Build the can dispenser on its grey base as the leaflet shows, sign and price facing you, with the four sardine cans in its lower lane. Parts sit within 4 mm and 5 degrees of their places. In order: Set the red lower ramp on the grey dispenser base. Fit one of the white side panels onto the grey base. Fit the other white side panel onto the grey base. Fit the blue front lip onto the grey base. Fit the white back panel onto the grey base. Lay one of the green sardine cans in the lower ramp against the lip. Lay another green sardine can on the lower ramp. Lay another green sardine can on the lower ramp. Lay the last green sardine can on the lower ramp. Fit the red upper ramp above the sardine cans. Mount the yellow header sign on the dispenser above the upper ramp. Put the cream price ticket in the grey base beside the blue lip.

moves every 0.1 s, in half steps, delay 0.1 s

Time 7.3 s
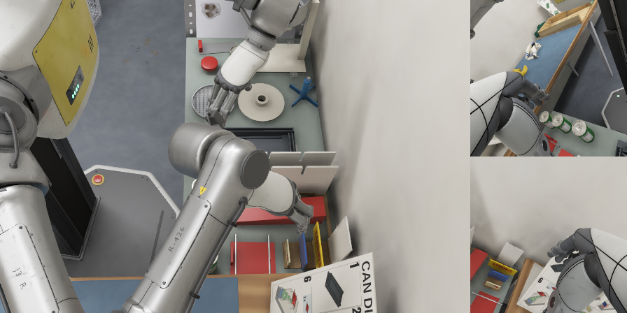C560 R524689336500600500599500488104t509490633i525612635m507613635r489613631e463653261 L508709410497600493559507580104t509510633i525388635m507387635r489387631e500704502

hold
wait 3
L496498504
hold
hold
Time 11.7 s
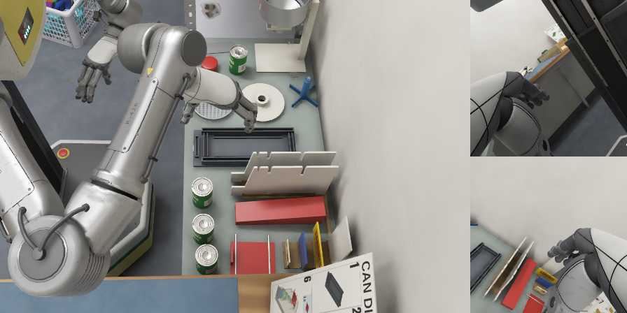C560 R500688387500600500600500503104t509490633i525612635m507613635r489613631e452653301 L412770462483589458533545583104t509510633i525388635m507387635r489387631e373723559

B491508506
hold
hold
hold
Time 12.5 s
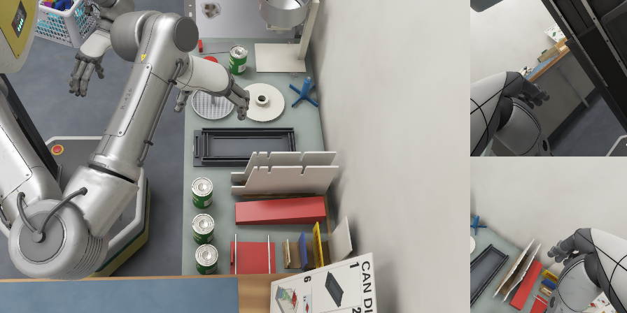C560 R497689392500600500600500505104t509490633i525612635m507613635r489613631e450653307 L408770465483589458532545583104t509510633i525388635m507387635r489387631e365723563

E439499
E410499
E397499
E406499
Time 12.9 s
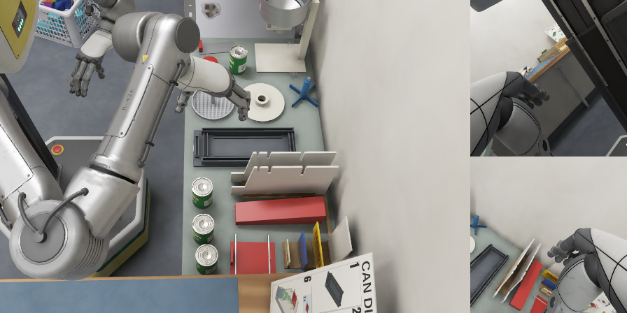C560 R498689391500600500600500505104t509490633i525612635m507613635r489613631e450653307 L408770465483589458532545583104t509510633i525388635m507387635r489387631e365723563

E435500
hold
hold
hold
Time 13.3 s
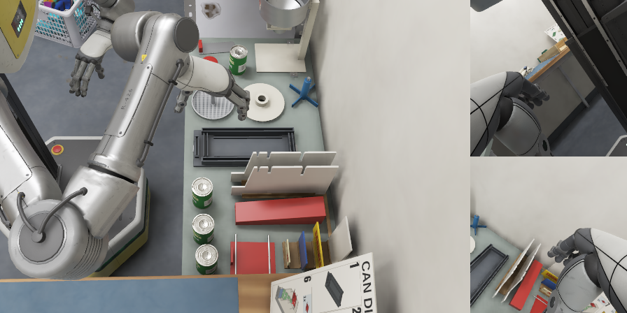C560 R498689391500600500600500505104t509490633i525612635m507613635r489613631e450653307 L408770465483589458532545583104t509510633i525388635m507387635r489387631e365723563

hold
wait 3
Ri499500500m500496500
Ri497500500m499475496r499483501
Ri494500500m499446477r499454491
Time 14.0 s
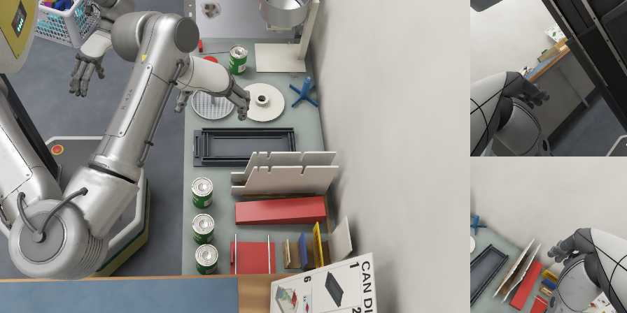C560 R498689391500600500600500505104t509490633i525612635m507612635r489613631e450653307 L408770465483589458532545583104t509510633i525388635m507387635r489387631e365723563

Ri493500499m500443458r500434460
Rm501465454r501450443
Rm501487471r502479452
hold
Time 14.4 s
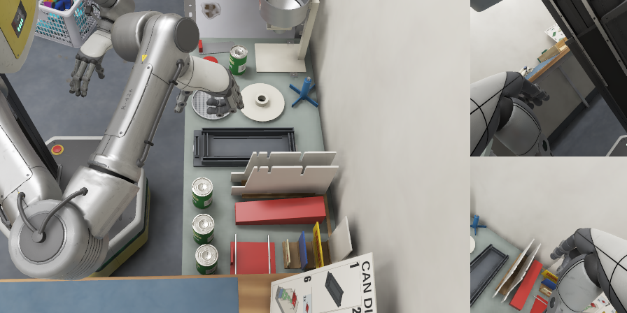C560 R498689391500600500600500505074t509490633i517612634m506549590r488543585e450653307 L408770465483589458532545583104t509510633i525388635m507387635r489387631e365723563

Rm500498494
Rr500500498
R496500501
R493502505503500503500m500500499
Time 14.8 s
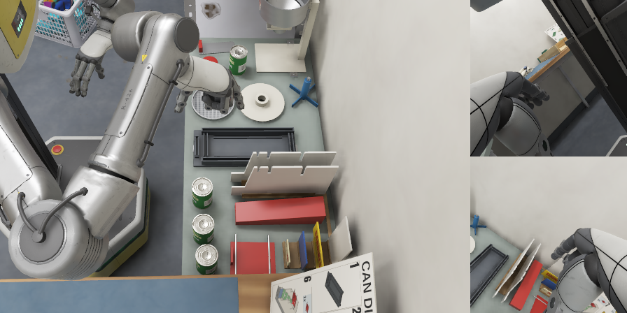C560 R498689391500600500600500505073t509490633i517612634m506547581r489544572e450653307 L408770465483589458532545583104t509510633i525388635m507387635r489387631e365723563

R487508511510502509500
R479514518516502515500
R471518526523504521500e494514496
R462518531532506529500e486514492
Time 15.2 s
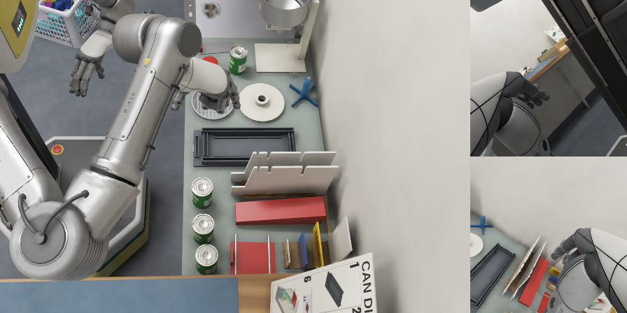C560 R495691394494600506600506504073t509490633i517612634m506547580r489543571e449655307 L408770465483589458532545583104t509510633i525388635m507387635r489387631e365723563

R456516537538508535500e485522493
R454510542545512541500e482528492
R454502549552518549500e479534489
R457488552559524555500e474536488
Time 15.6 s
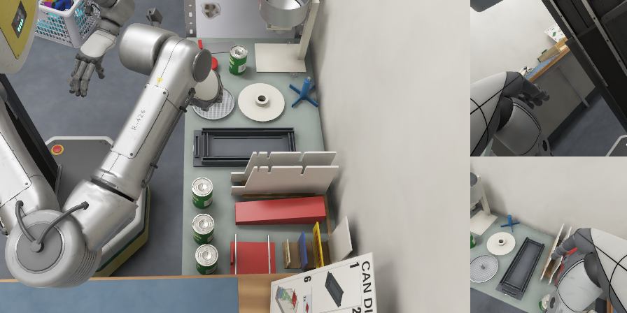C560 R486694403472590532596529503073t509490633i517612634m506547580r489543571e447659305 L408770465483589458532545583104t509510633i525388635m507387635r489387631e365723563

R467474548562532560500e473538491
R482458543565538568500e471542489
R503446533570546575500e463544486
R532436518574554580500e459544487
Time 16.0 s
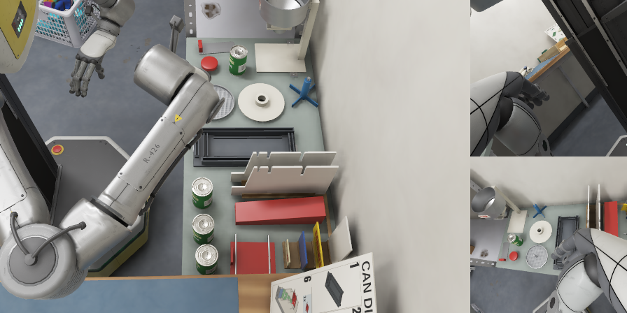C560 R479688414453550572576565504073t509490633i517612634m506547580r489543571e441666303 L408770465483589458532545583104t509510633i525388635m507387635r489387631e365723563

R564436494576562585500e455544487
R596444465576568591500e450546486
R625464429574574597500e446546486
R642488399574578598500e445546488
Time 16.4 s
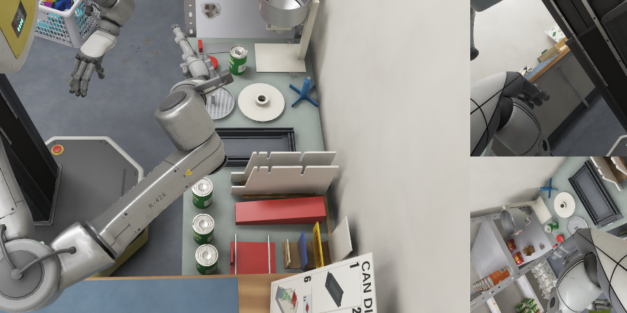C560 R492672415481482596532592524073t509490633i517612634m506547580r489543571e432674300 L408770465483589458532545583104t509510633i525388635m507387635r489387631e365723563

R640496394575576590500e453544494
R623486417575570573500e474542505
R605486443568564563500e492542514
R589514459557560564500e500542517
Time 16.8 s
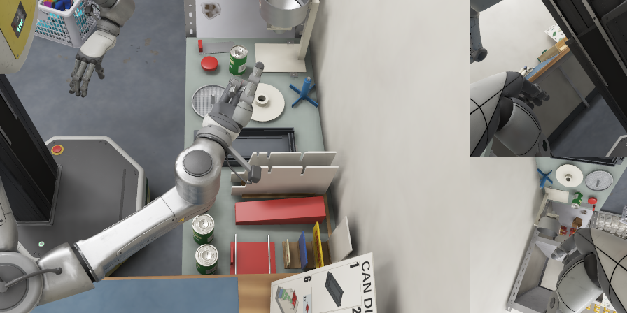C560 R523668394550445567498577564073t509490633i517612634m506547580r489543571e424682299 L408770465483589458532545583104t509510633i525388635m507387635r489387631e365723563

R571554466548554572500e502542518
R547594478540544579500e503542520
R527612488535536585500e506542523
R506620504532526588500e510540526
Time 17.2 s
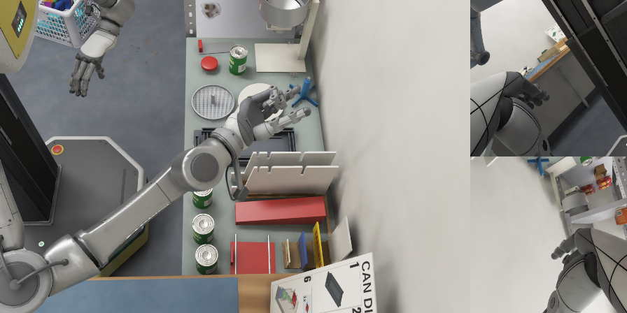C560 R541678385591466523496548588073t509490633i517612634m506547580r489543571e425690302 L408770465483589458532545583104t509510633i525388635m507387635r489387631e365723563

R482620521530518589500e510540528
R459616539526510588500e510536528
R439606543522504584500e509532524
R437586525517502575500e504522516
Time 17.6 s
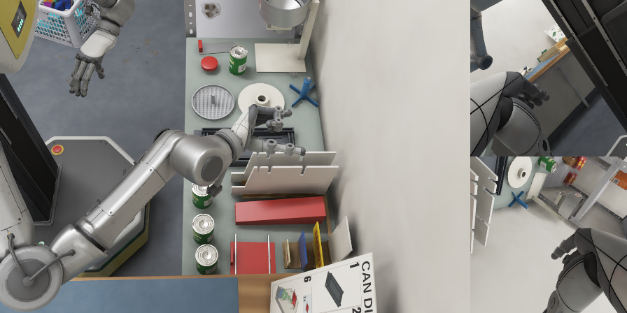C560 R539706387597524508487521597073t509490633i517612634m506547580r489543571e426698308 L408770465483589458532545583104t509510633i525388635m507387635r489387631e365723563

R450564480513506565500e493512505
R467542438512512555500e483502494
R476528417513516546500e478496487
R478516423512514538500e478496487
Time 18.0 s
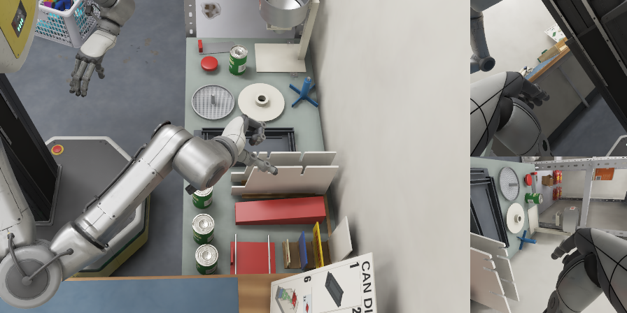C560 R528723385576564509485503599073t509490633i517612634m506547580r489543571e423702309 L408770465483589458532545583104t509510633i525388635m507387635r489387631e365723563

R479508435512510532500e481496490
R478502451510508526500e486496492
R480498463507506519500e489496493
R485498476505504513500e492498496
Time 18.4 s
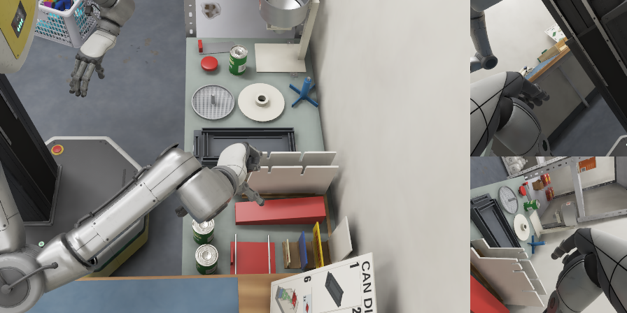C560 R522726371559580511494491599073t509490633i517612634m506547580r489543571e419701307 L408770465483589458532545583104t509510633i525388635m507387635r489387631e365723563

R490498484503502509500e497498497
hold
hold
hold
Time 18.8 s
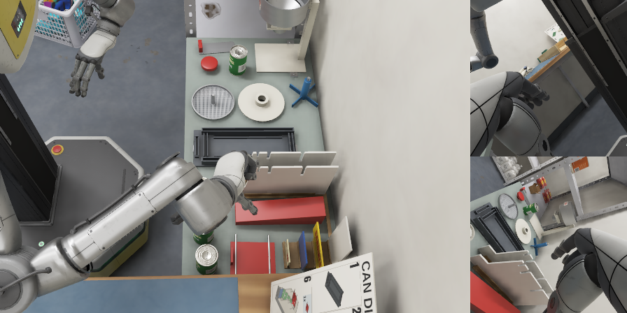C560 R520727368553584512496488599073t509490633i517612634m506547580r489543571e417701306 L408770465483589458532545583104t509510633i525388635m507387635r489387631e365723563

hold
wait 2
R496496501
hold
hold
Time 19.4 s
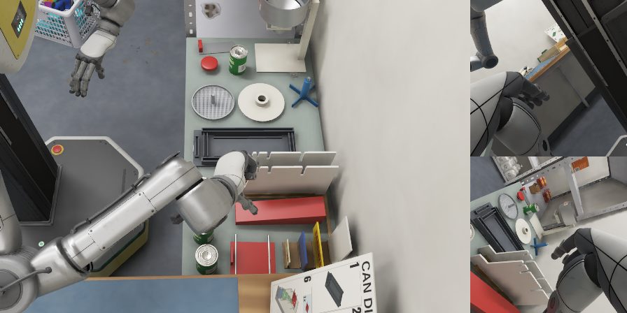C560 R520726368553584512496488599073t509490633i517612634m506547580r489543571e417701306 L408770465483589458532545583104t509510633i525388635m507387635r489387631e365723563

R498496501
hold
hold
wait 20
R511514500t500503501i499493502
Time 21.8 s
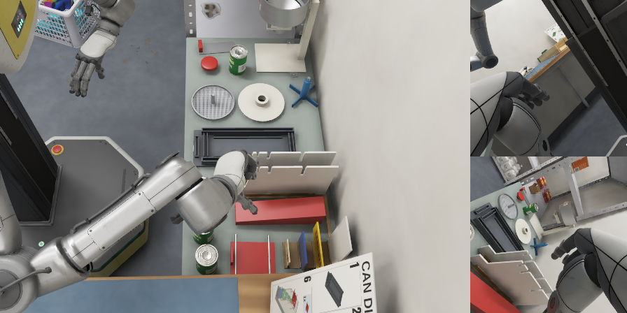C560 R520726368553584512496488599073t509490633i517612634m506547580r489543571e417701306 L408770465483589458532545583104t509510633i525388635m507387635r489387631e365723563

R525532499501500497500t501507501i499490502
R542558499t502510501i500487501
R554578502t502511500i500488500
R564592506499500498500t501509500i500490500
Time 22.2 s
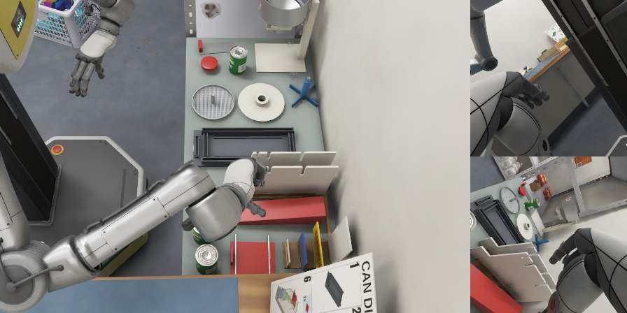C560 R527735367554583513496487599058t510499634i516600636m506547580r489543571e420704309 L408770465483589458532545583104t509510633i525388635m507387635r489387631e365723563

R566598512t502509500i500496500
R568600516t501504500i500496500
R566596518t500503500
R559590523t500503500
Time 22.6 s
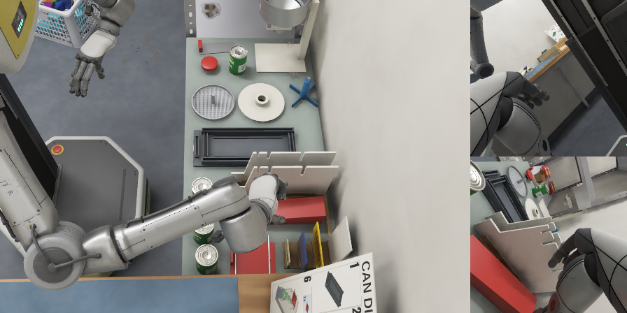C560 R541756369554583513496487599046t512508634i516592636m506547580r489543571e431710320 L408770465483589458532545583104t509510633i525388635m507387635r489387631e365723563

R547580523498500501500
R528560519
R510542516t500504500i501493500m500500499r500500499
R499520509t500498500i500499500m500501500r500500501
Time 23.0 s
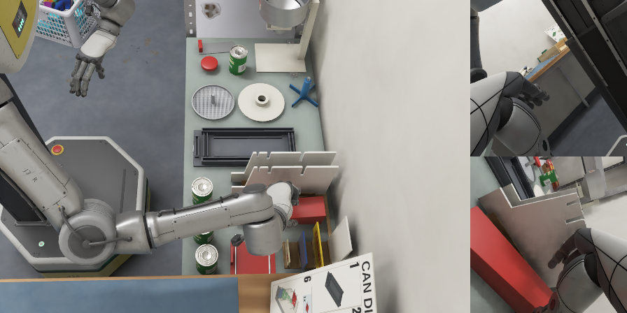C560 R550771374554583513495487599042t512510634i516591636m506547580r489543571e442714333 L408770465483589458532545583104t509510633i525388635m507387635r489387631e365723563

R496506501t500498500m500501500r500500501
R497498499t500499500m500500501
Rt500501500i500502500
R499500503r500500499
R498510505
